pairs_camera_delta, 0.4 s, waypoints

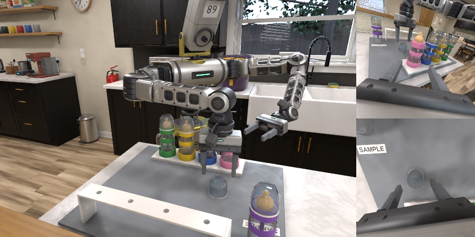R 116 150 667, 2 94 33, -98 -5 19, 72. L 288 59 867, -81 36 -46, -57 -26 78, 68. Base. Camera 450, -2 -94 -33

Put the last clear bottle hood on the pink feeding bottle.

R: position x=+2 y=+56 z=+21 rotation rx=-0.3 ry=+0.2 rz=-0.1 | L: position x=+0 y=+0 z=+0 | base forward=+0 left=+0 turn_left=+0.0
